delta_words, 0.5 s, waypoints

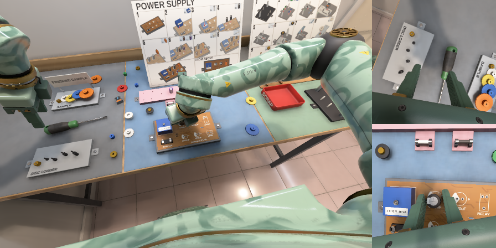R -15 419 285, -16 93 31, 89 1 45, 29. L -404 326 232, -34 93 -12, -35 -1 94, 46. Base. Head -12 58. Camera 462, 0 85 53, 100 0 0

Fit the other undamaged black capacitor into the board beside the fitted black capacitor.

R right 11 up 40 away 27 cw 10 open 4 L right 0 tipaway 0 B500500500
